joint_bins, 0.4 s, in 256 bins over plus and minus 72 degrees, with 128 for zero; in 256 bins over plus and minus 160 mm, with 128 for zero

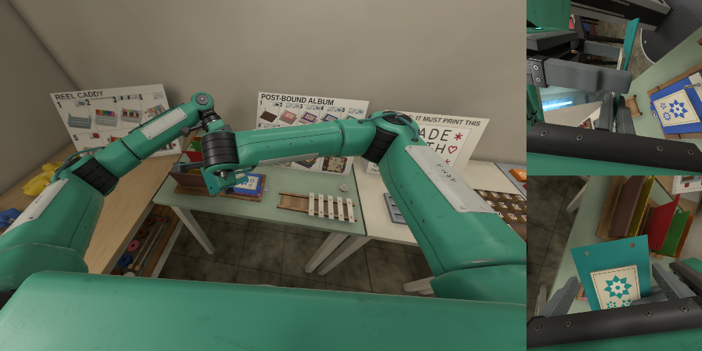R joints 86 3 -89 110 -123 85 -12, 478 159 969, 44 25 -86, 75 42 51, 110. L joints 67 36 -65 83 131 -103 -2, 529 131 982, -69 -53 -49, 44 24 -87, 5. Torso joints 606. Camera 133 6 1392, 64 4 -77, 6 -100 0

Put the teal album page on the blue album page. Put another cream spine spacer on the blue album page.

128 128 128 128 129 128 127 218 128 128 128 128 128 128 128 0 128
